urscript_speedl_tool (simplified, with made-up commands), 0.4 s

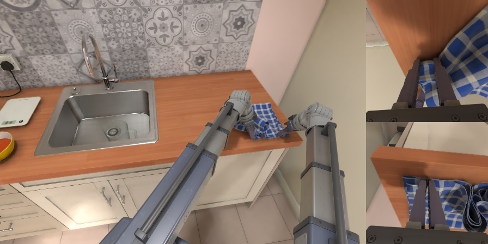R 451 681 590, -7 91 40, -99 -1 -15, 4. L 311 680 589, 41 91 7, -16 0 99, 24. Camera 1611, 0 72 70, 100 0 0

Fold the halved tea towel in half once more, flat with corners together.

right: speedl(in_tool([-0.004, -0.005, -0.011, -0.01, -0.11, 0.00]), a=5)
right: rq_move(238)
left: speedl(in_tool([0.000, 0.000, 0.000, 0.00, 0.00, 0.00]), a=5)
left: rq_move(178)
